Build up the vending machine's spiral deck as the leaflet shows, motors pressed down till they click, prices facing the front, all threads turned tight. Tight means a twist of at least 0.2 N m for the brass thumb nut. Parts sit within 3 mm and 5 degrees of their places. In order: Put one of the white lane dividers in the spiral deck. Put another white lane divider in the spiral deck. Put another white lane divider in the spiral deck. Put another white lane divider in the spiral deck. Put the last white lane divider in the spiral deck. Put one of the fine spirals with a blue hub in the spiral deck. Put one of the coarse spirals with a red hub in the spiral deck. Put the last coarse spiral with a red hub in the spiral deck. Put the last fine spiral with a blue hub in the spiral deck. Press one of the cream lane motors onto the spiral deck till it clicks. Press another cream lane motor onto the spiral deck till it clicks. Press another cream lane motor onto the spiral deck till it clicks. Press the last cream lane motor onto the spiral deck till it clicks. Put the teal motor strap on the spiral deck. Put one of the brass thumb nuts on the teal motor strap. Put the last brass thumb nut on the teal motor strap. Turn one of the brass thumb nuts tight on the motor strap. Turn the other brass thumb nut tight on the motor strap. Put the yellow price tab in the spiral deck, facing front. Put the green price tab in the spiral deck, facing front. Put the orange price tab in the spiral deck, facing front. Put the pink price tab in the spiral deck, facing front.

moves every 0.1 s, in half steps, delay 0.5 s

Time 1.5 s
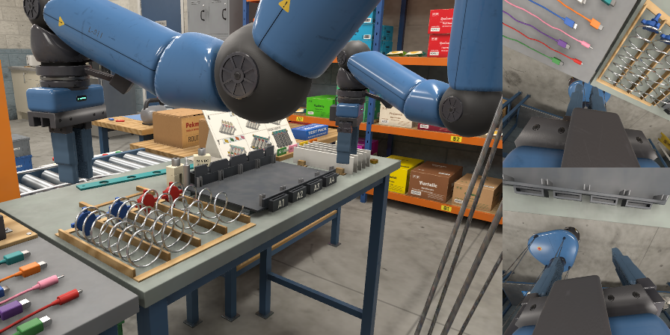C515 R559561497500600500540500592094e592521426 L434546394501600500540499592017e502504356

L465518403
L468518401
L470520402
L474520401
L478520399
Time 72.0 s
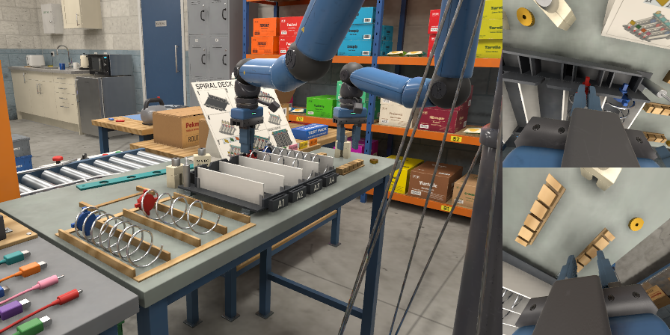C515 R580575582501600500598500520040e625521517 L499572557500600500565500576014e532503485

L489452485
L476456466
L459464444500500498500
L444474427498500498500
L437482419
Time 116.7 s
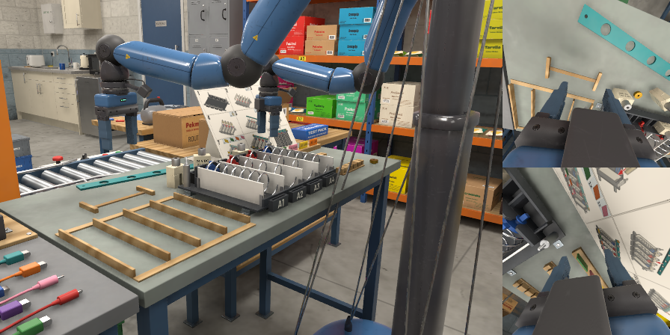C515 R515569607500600500450500587067e590518578 L417559513501600500555500584068e495507496

R552484517498496502500
R573480523498494502500
R585478534497494504500
R589476541497494505500
R585476551497492505500
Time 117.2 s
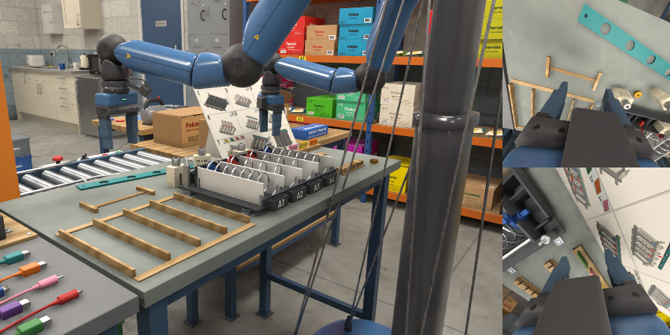C515 R520567608499600500449500586067e593518577 L418558513501600500555500584068e495507496

R579478560497490504500
R567480569497490504500
R555480577497490505500
R539482588495488505500
R525484595495488505500
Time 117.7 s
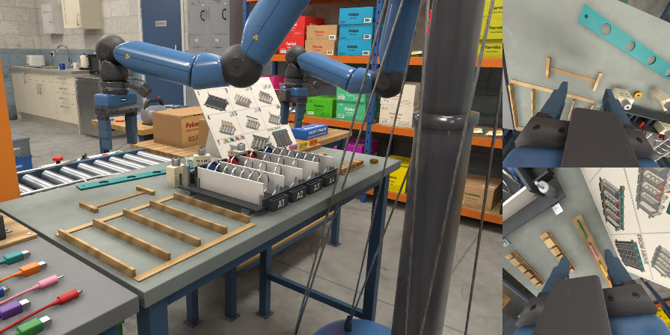C515 R541561618494600496444500583067e606520573 L418558513501600500555500584068e495507496

R508486600495488505500
R491490600497490505500
R474496597497490505500
R462502592497490505500
R451506588497492504500
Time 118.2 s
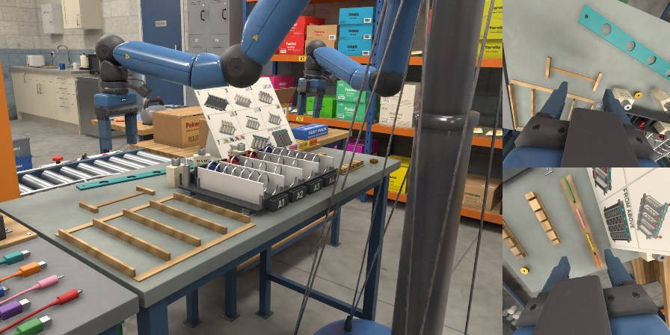C515 R555556640489599491436500577067e603519581 L418558513501600500555500584068e495507496

R446514583497494504500
R444524574497494504500
R446534560500496502500
R461542539500498502500
R480546518
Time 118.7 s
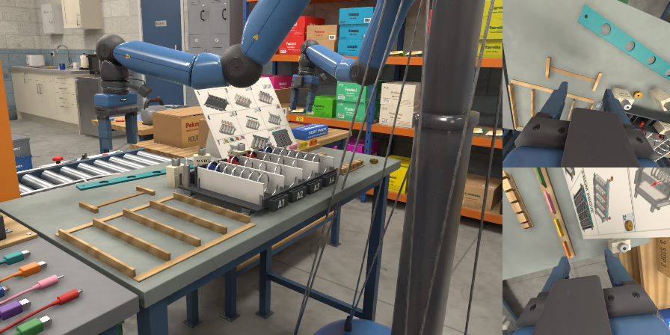C515 R547555666486598485429500570067e592511605 L418558513501600500555500584068e495507496

R493536505
R498522500502500500500
R498510498
hold
hold
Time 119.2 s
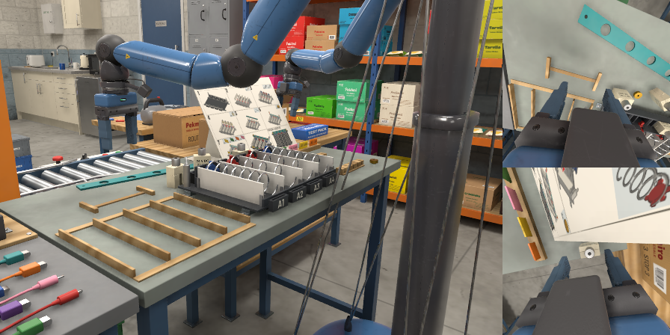C515 R536565680485597482426501567067e583499621 L418558513501600500555500584068e495507496

hold
hold
hold
hold
hold
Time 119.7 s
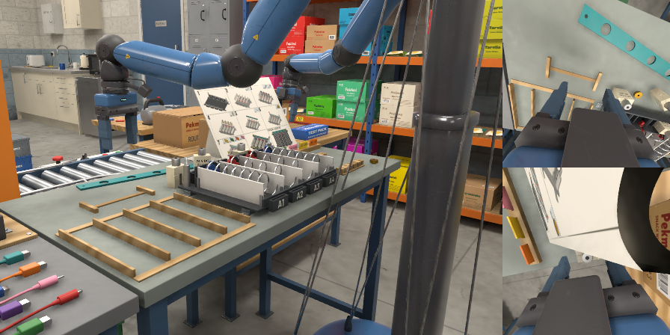C515 R536568680484597483426500567067e583499621 L418558513501600500555500584068e495507496

hold
R498500500
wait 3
R500510500
R500522500
R500530500502498500500
R500536500
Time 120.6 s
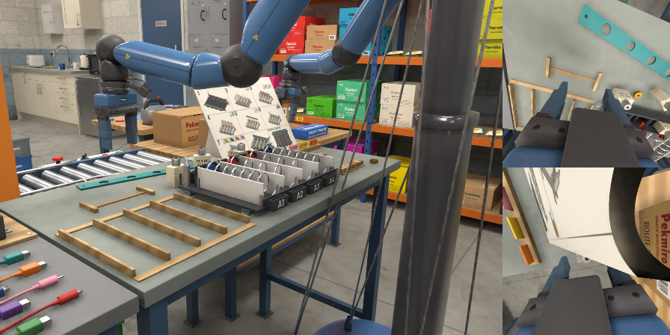C515 R535568680485597483426500567067e583499621 L418558513501600500555500584068e495507496

R500538500
R500534500
R500524500
R500514500
R500506500
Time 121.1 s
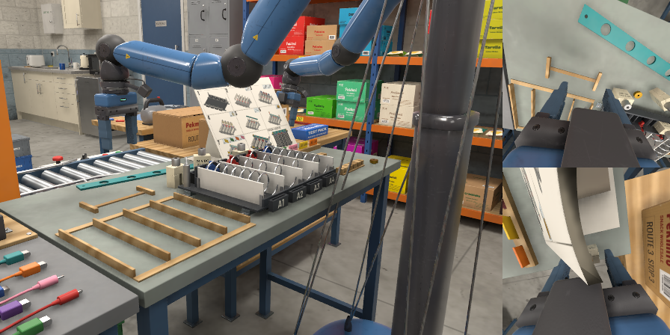C515 R535575680485597483425500567067e582498622 L418558513501600500555500584068e495507496

hold
hold
hold
R500500500500500498460
R500500500500500498460
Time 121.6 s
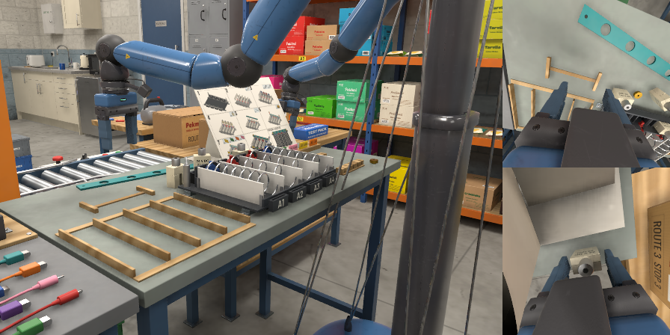C515 R535581680485597483426500567067e581495624 L418558513501600500555500584068e495507496

R500498500500500500460
hold
R502500498500500500460
R500500498500500500460
R500500500500500500490
R500500500500500500490
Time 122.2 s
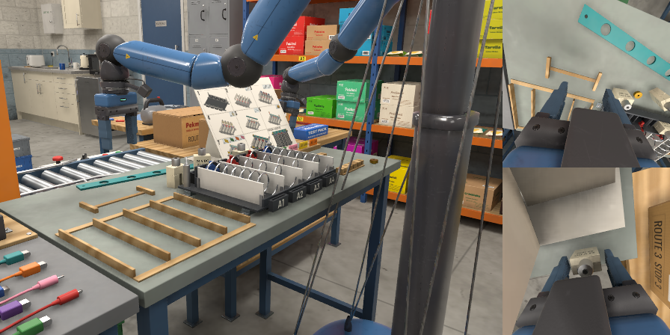C515 R535581680485597483426500567066e580495624 L418558513501600500555500584068e495507496

R500490500500500500490
R500472500
R500448500
R500422500
R503408496
R506408493502502502500
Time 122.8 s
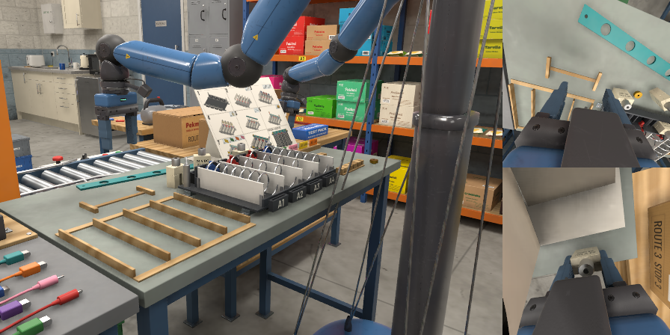C515 R535581680485597483426500567049e581496624 L418558513501600500555500584068e495507496

R515418479505506505500
R529432459509514506500
R539444441509520508500
R542454425508524510500
R540464416506528509500
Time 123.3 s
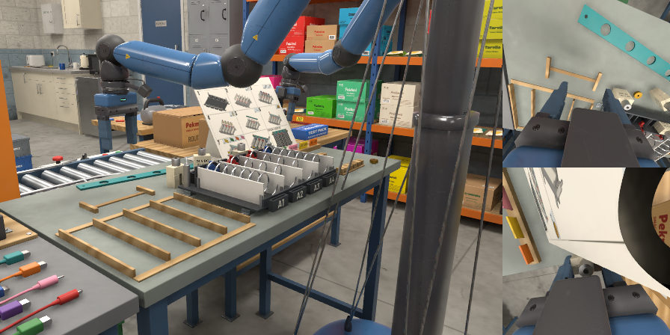C515 R535562680485598484426499567049e584501618 L418558513501600500555500584068e495507496

R535472409504532509500
R528478404504534511500
R523484401501536513500
R515488399498538512500
R505492397496538511500
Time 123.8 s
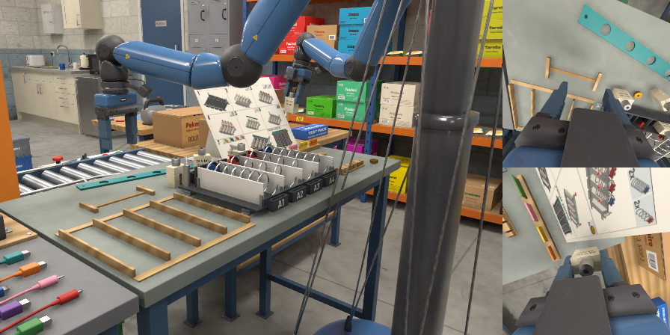C515 R544546665476597496439488578049e596515598 L418558513501600500555500584068e495507496

R495496397493540513500
R487500397491540512500
R478504399490540510500
R467508403486540509500
R457510405484540509500
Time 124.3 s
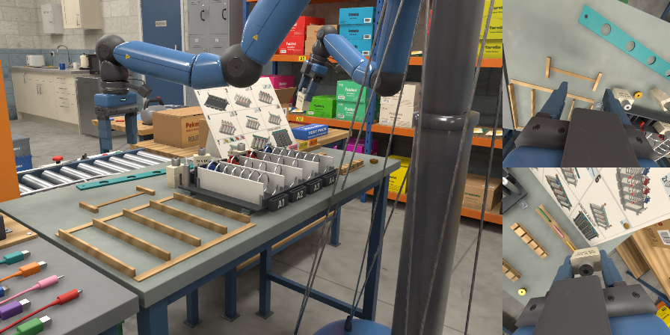C515 R551541639467594508470482594049e610521571 L418558513501600500555500584068e495507496

R447512409484538507500
R440516416483536503500
R435520421484536499500
R428520426487536495500
R422522433487534493500
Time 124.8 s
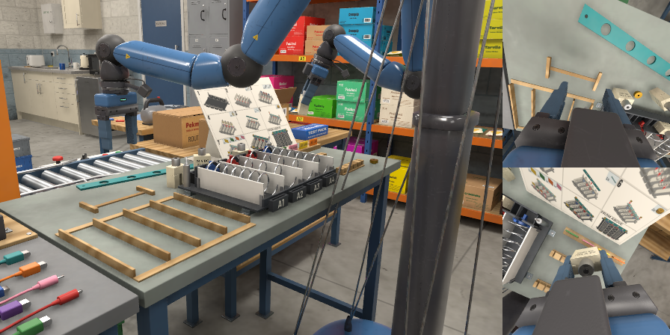C515 R545542611462592513509490599049e626519559 L418558513501600500555500584068e495507496

R419526438489532492500
R418530444492530488500
R426532454494526489500
R441536467494518489500
R461540480496512489500
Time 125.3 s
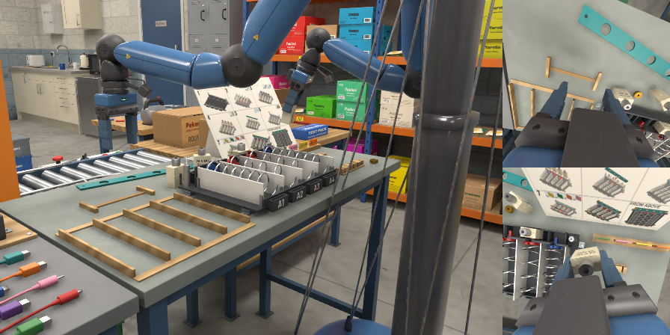C515 R528547589468594514543501590049e618520568 L418558513501600500555500584068e495507496

R481546492
R496546499
R502534500
R502520500
R502508500
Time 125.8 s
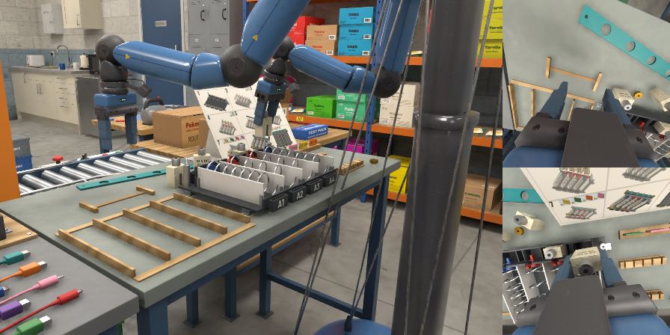C515 R508556577481597514563500578049e596519569 L418558513501600500555500584068e495507496

hold
hold
hold
hold
hold
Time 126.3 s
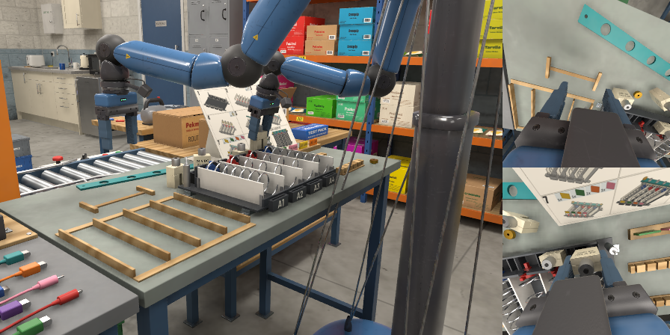C515 R507566576483598514564500577049e596519569 L418558513501600500555500584068e495507496

hold
R500508500
R500518500
R500522500
R500522500
R500518500
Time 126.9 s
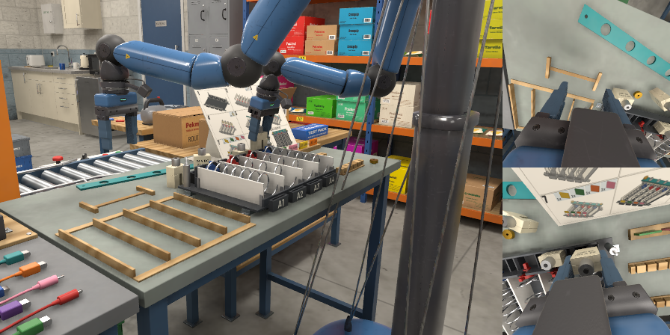C515 R507565576483598514564500577049e596519569 L418558513501600500555500584068e495507496

R500514500
hold
hold
hold
R500506500
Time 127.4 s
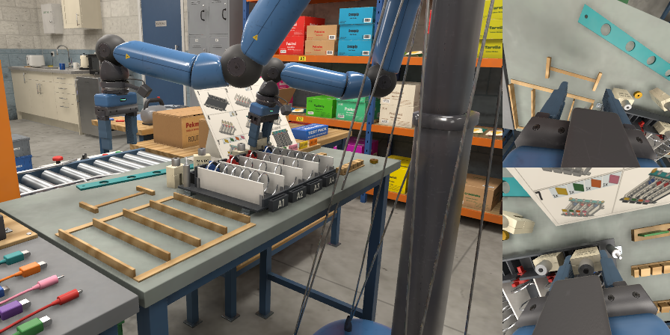C515 R507571576483598514564500577049e597519569 L418558513501600500555500584068e495507496

R500514500
R500516500
R500516500
R500518502
R500520502
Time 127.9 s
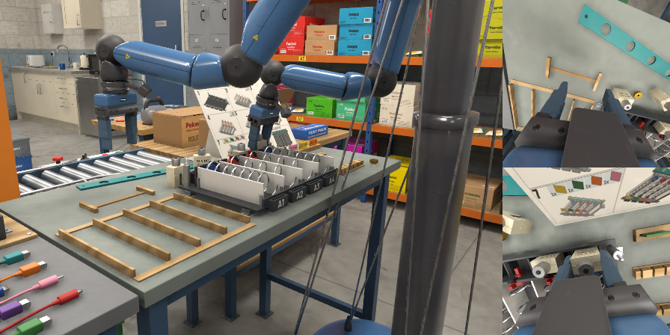C515 R507573576483598514564500577049e597519569 L418558513501600500555500584068e495507496

R500526500
R500532502
hold
hold
R500522500
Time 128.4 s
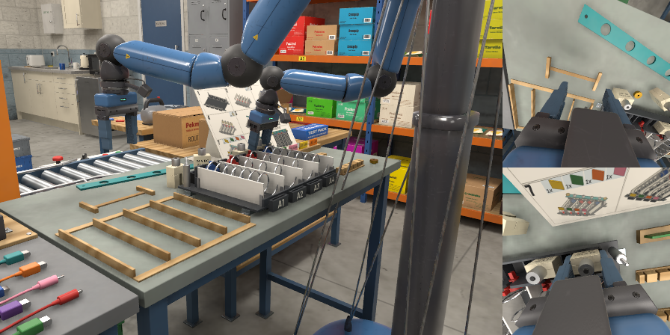C515 R507576577483597514564500577049e596519569 L418558513501600500555500584068e495507496

R502514500
R502506500
R502500498
R502498498
R500496498
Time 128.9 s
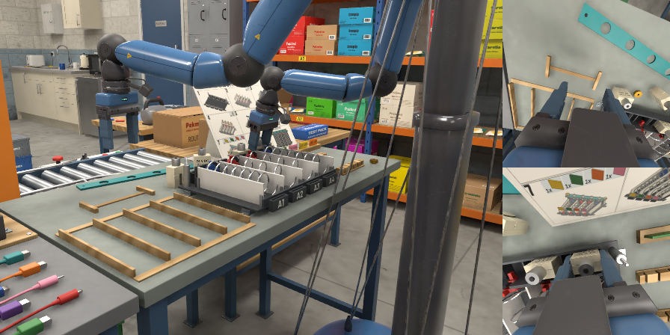C515 R507576577482597515564500577049e596519569 L419558513501600500555500584068e495507496

hold
hold
hold
hold
hold
R502496498500500498510
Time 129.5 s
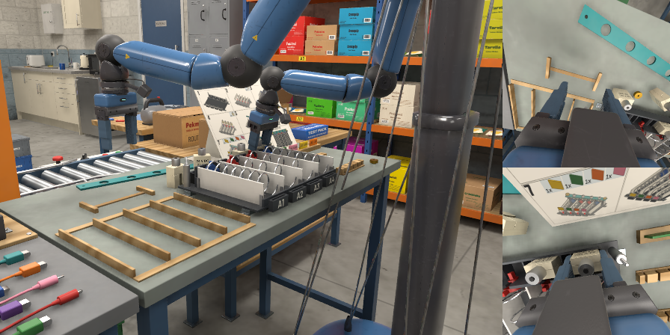C515 R507576577483597515564500577049e597520569 L418558513501600500555500584068e495507496

R502496498500500498509
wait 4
R500490502 L507502506
R500470502 L520504512
R502448500 L536506522
R507428504 L555510532
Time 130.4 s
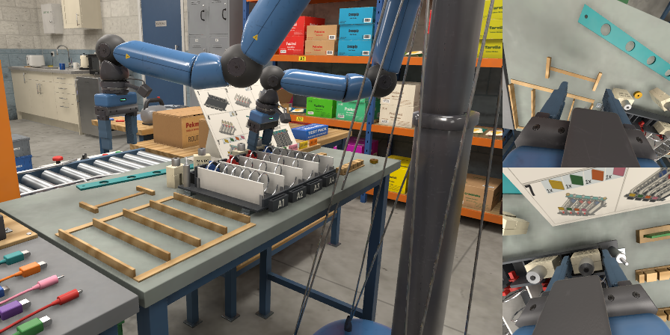C515 R507576576483597515564499577058e597519569 L418558513501600500555500584068e495507496

R523426515 L569514539
R548438533 L576516545
R570458547 L576518547
R582478558 L575520544
R580498558 L566522538
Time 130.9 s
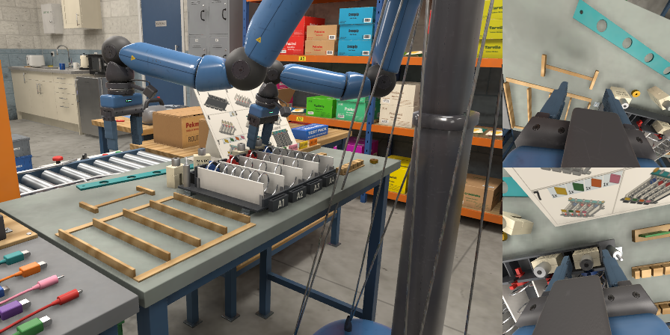C515 R507567577483597515564499577058e596519569 L424559517501600500555500584068e502510497

R568510547 L551522531
R548514533 L531518519
R527514518 L513516507500500500500
R509510506 L502512500
R502506502
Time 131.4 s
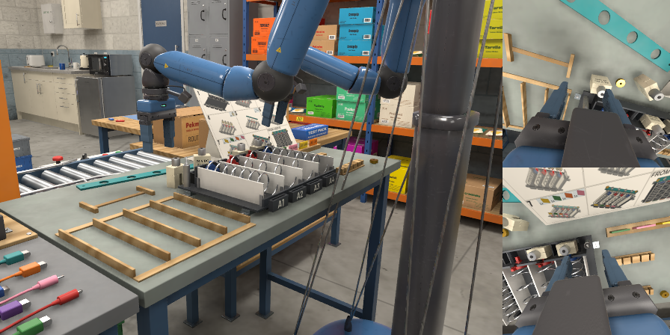C515 R523555588483597514564500577058e611521569 L444564529501600499555500584068e517516497

hold
hold
hold
hold
hold
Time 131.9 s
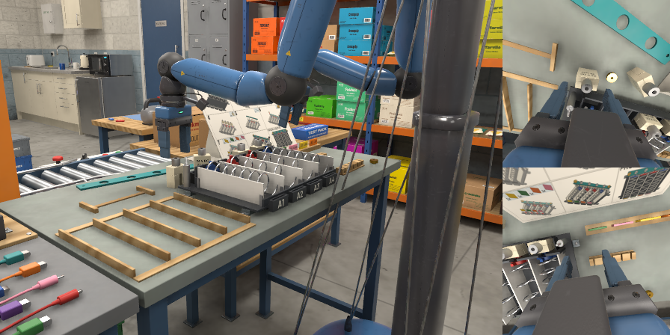C515 R532558594483597515564499577058e617520568 L450569532500600499555500584068e521517497

hold
hold
hold
L498500502
hold
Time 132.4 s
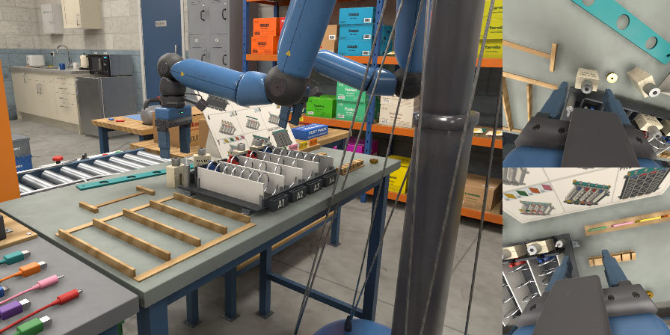C515 R532558594483597515564499577058e617520568 L450569532500600499555500584068e521517497

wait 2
L500510500
L500522500
L502532500502500500500
L502538502
L502538500
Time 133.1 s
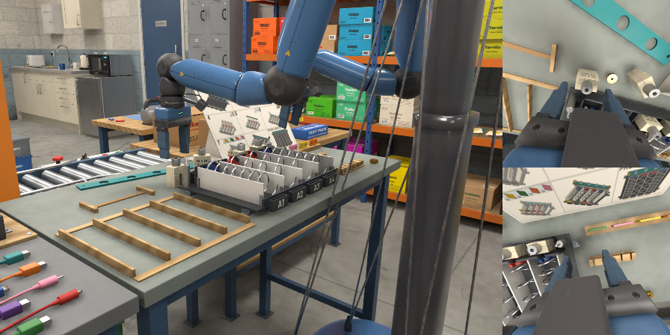C515 R532558594483597515564499577058e617520568 L449569532500600499555500584068e520517497

L502534500500498500500
L502524500
L500514500
L500506500
L500502500
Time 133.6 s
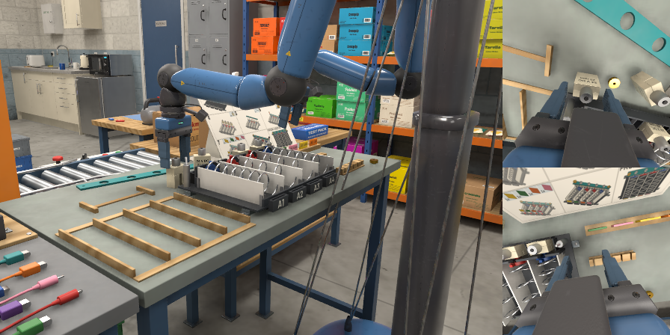C515 R532558594483597515564499577058e617520568 L449577533500600500555500584068e521517497

hold
hold
L500498500500500500460
L500498500500500500460
L500500500500500500460
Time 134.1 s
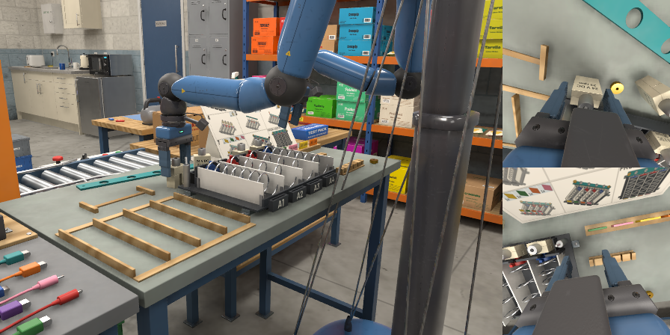C515 R532558594483597515564499577058e617520568 L450581533500600500554500584068e521517497

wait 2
L500498500500500500460
L500498500500500500490
L500498500500500500490
L500496500500500500490
L500480500
L502458500
L505438503
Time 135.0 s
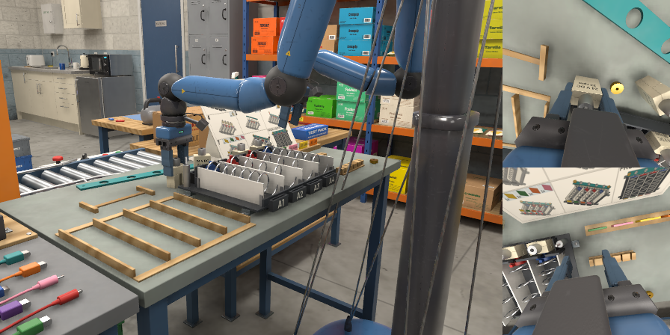C515 R532558594483597515564499577058e617520568 L449581533500600500554500584050e521517497

L511428508500502500500
L530432521500506500500
L553446530500508500500
L565470514500510500500
L564492489500512500500
R500498498 L553508464500512498500
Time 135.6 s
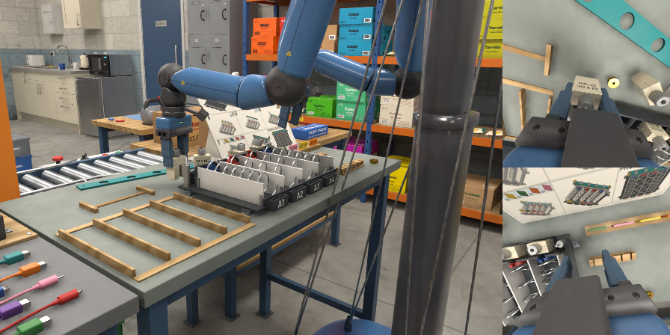C515 R532558594483597515564499577058e617520568 L450571533500600500554500584050e521518497

L537518452500508498500
L518520465500504500500
L505518485
L501510496
hold
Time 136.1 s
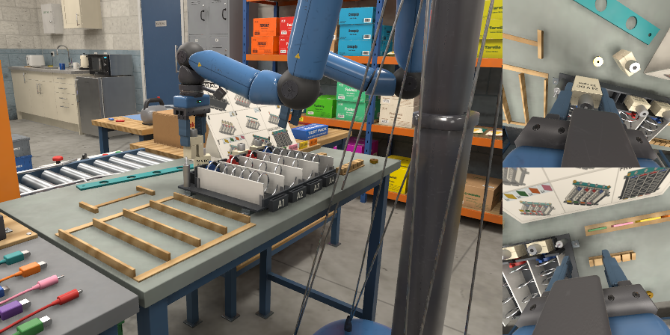C515 R532558595483598515564499577058e617520568 L465562535500600500562500579050e532520492

hold
hold
hold
hold
hold
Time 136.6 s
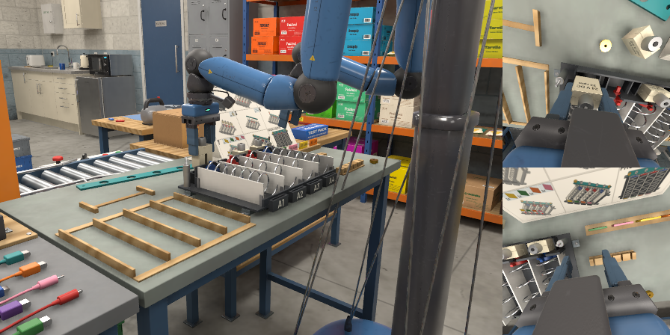C515 R532558594483597515564499577058e617520568 L468566529500600500564500577050e537520489

hold
L500508502
L501516504
L502520502
L500520500
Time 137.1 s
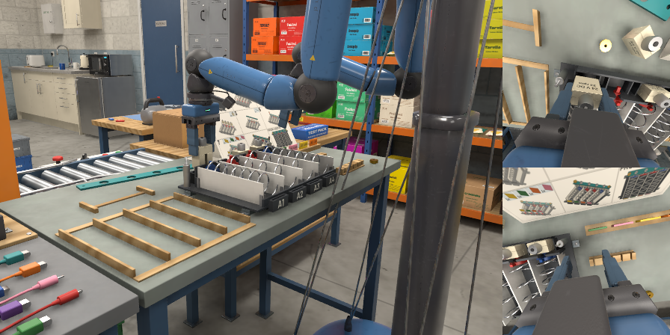C515 R532558594483597515564499577058e617520568 L468566529500600500564500577050e537520489

L500520500
L500514500
L500506500
hold
hold
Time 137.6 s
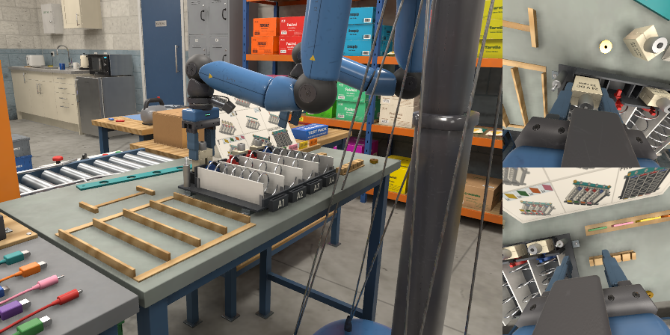C515 R532558594483597515564499577058e617520568 L468570529500600500564500577050e537520489

L500506500
L500514500
L500516500
L500516500
L500518500
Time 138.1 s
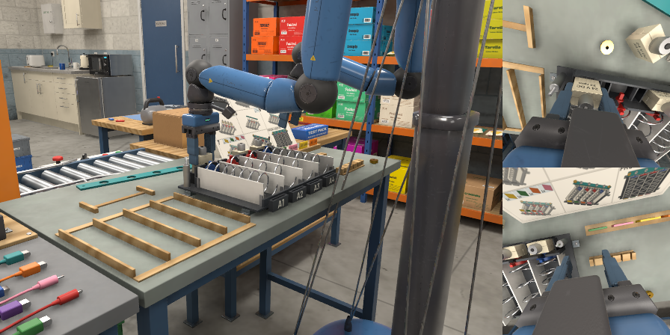C515 R532558594483597515564499577058e617520568 L468572529500600500564500577050e537520489

L500520500
L500524500
L500530500
hold
hold
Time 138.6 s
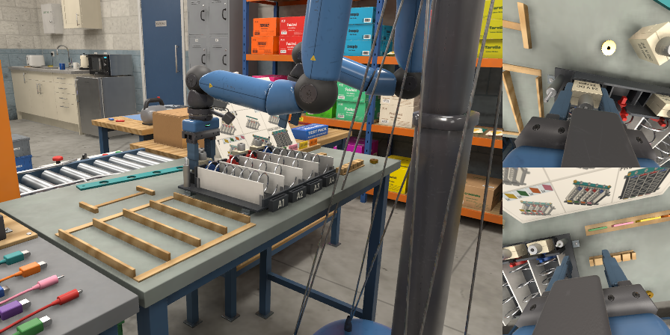C515 R532558594483597515564499577058e617520568 L468577529500600500564500577050e537520489

L502522498
L502512498
L502506498
L502500500
L502496500
